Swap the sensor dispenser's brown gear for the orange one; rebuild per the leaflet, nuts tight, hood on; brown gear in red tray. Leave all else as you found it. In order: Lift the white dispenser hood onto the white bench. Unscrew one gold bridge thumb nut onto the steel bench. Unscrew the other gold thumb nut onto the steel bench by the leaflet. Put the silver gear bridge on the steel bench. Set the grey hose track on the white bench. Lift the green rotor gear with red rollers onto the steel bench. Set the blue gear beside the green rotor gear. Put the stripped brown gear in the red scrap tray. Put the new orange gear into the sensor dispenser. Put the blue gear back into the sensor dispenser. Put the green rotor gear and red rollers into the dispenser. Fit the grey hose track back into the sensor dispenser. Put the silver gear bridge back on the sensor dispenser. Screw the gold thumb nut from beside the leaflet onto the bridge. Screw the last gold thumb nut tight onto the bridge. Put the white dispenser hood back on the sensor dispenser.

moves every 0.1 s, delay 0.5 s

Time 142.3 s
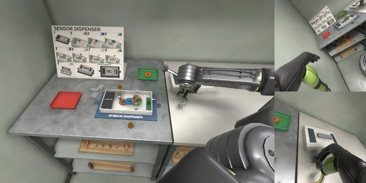C545 R559622361500600500566500575005t515537624i524556625m506557625r490542556l478541551e607553306 L379563215500600501508501400096t515512623i521394624m504394625r487393622l472396602e394573149 E464545

hold
Rt501512496i498494498m500494497
Rt500501500i500499500m500499500
Rt500498500i500502500m500502500
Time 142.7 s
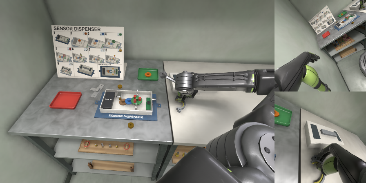C546 R559628361500600500566500576005t515537624i524556625m506557625r490542556l478541551e605553308 L379563215500600501508501400096t515512623i521394624m504394625r487393622l472396602e394573148 E464545

Rt500497500i500504500m500503500
hold
Ri500502500m500502500
Rt500499500r500500503l500500502
Rt500499500i500501500r500499504l500499503
R500496500r500497505l501498506
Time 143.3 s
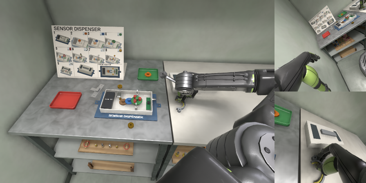C545 R559628361500600500566500575009t515535624i524558625m506559625r490542556l478541551e605553308 L379563215500600501508501400096t515512623i521394624m504394625r487393622l472396602e394573149 E464545

R500488500t500499500r500499505l500499504
R500478500r500500504l500500503
R500469500r500501503l500500502
R500467500r500500502
R499474500r500500502l501500501
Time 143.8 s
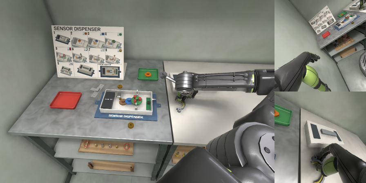C546 R559628361500600500566500575013t515533624i524561625m506561625r490542558l478541552e605553308 L379563215500600501508501400096t515512623i521394624m504394625r487393622l472396602e394573148 E464545

R500485501l501500501
R500494501
Rl500499501
hold
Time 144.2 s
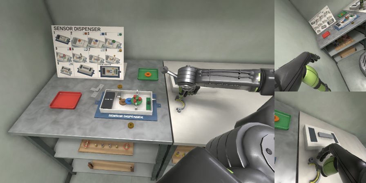C546 R559622361500600500566500575014t515532624i524561625m506561625r490540564l478540557e607553305 L379563215500600501508501400096t515512623i521394624m504394625r487393622l472396602e394573148 E464545

hold
hold
hold
R498500501
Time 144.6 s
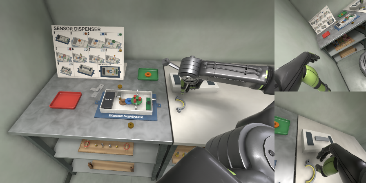C546 R559612361500600500566500575014t515532624i524561625m506561625r490540566l479540559e608553304 L379563215500600501508501400096t515512623i521394624m504394625r487393622l472396602e394573149 E464545

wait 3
Rt500499501i500502501
Rt500491502i499512503m499495496
Rt500476503i498527503m499482478
Rt500464500i496535499m500484462
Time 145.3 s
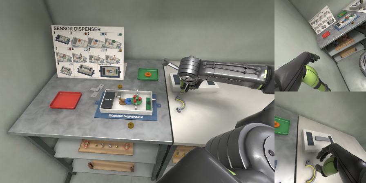C546 R559612361500600500566500575014t515532624i524561625m506561625r490540566l479539560e608553305 L379563215500600501508501400096t515512623i521394624m504394625r487393622l472396602e394573148 E464545

Rt500466496i493530495m501491459
Ri494516495m501499477
Rm500499491
Rm500500496
Ri499501500
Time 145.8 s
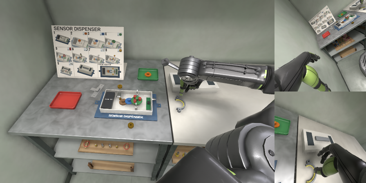C546 R559612361500600500566500575028t515522627i523576629m505552617r490540566l479539560e608553304 L379563215500600501508501400096t515512623i521394624m504394625r487393622l472396602e394573148 E464545

Rt500502501i499499501m500501498
R497494500500498500500t500517502i499482502
R492485499500494500500i500487502
R482485498500486500500i500488500
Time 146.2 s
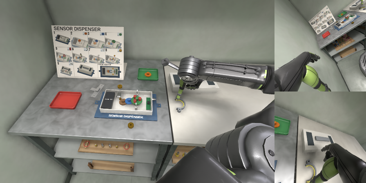C546 R559612361500600500566500575070t515488623i516605624m506543577r490540566l479539560e608553304 L379563215500600501508501400096t515512623i521394624m504394625r487393622l472396602e394573148 E464545

R472492497500478500500t500508499i500490499
R467497497500473500500t500510500i500490500
R466499497500472500500t500512500i500488500
R466499496500472500500t500511500i500488500
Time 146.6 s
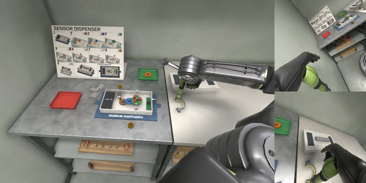C546 R558611361500600500564500577056t515498625i515594626m506544575r490540566l479539560e608553304 L379563215500600501508501400096t515512623i521394624m504394625r487393622l472396602e394573148 E464545

R466499496501472500500t500509500i500488500
R466499496501472500500t500509500i500488500
R466499496500472500500t500509500i500495500
R466499496500472501500t500510500i500494500
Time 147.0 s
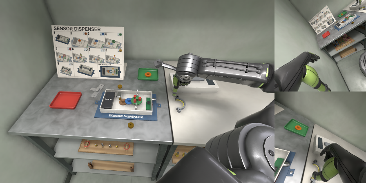C546 R546607360500600500535500594036t515511625i515581625m506544575r490540566l479539560e607552305 L379563215500600501508501400096t515512623i521394624m504394625r487393622l472396602e394573149 E464545

R467500497500473501500t501504499i501494499m500500499
R467499497500473500500t501512496i502483495m500500497r500500498l500501498
R467499497500472500500t501506498i501494498m500500499r500500499l501500500
R466499496500472501500t501514496i502489496m500500498r500500498l501500498
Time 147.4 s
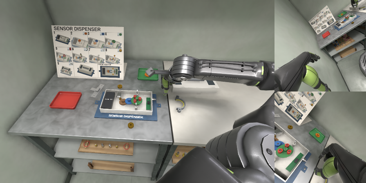C546 R531607358501600500493500600016t515523625i515566626m506544575r490540566l479539560e605551308 L379563215500600501508501400096t515512623i521394624m504394625r487393622l472396602e394573149 E464545

R466499496500473501500t500497501i499504502m500500501r500500501l500500501
R470504497501476501500t501506498i501494498m500500499r500500499l500500499e483493516 Le500501500
R476512498501480501500t499493503i498509503m500500502r500500502l500500501
R484515499500486500500l500500501
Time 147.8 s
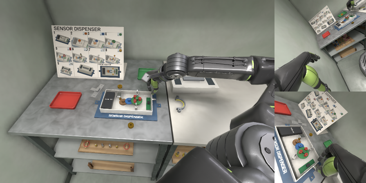C546 R518607357501600500457501590003t515532623i516557624m506544573r490540566l478539559e601550313 L379563215500600501508501400096t515512623i521394624m504394625r487393622l472396602e394573148 E464545

R494515499
R500509500
Rt500499500
Ri500501500
